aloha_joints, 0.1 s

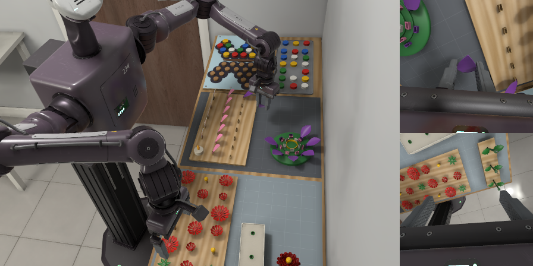R joints -23 135 28 112 -71 36 138, 441 -308 378, 0 0 -100, 0 -100 0, 110. L joints 72 74 -90 92 -73 -3 0, 425 431 115, -2 -3 -100, -96 28 1, 30. Torso joints 797. Base. Camera 756 -654 1191, -35 59 -73, 91 40 -11
[1.251, 1.300, -1.568, 1.603, -1.279, -0.060, 0.002, 0.27, -0.397, 2.354, 0.494, 1.946, -1.231, 0.635, 2.412, 1.00, 0.797, 0.000, 0.000, 0.000]

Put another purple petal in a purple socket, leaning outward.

[1.303, 1.205, -1.606, 1.539, -1.313, -0.054, -0.435, 0.24, -0.394, 2.353, 0.494, 1.947, -1.233, 0.637, 2.411, 1.00, 0.796, 0.000, 0.000, 0.000]
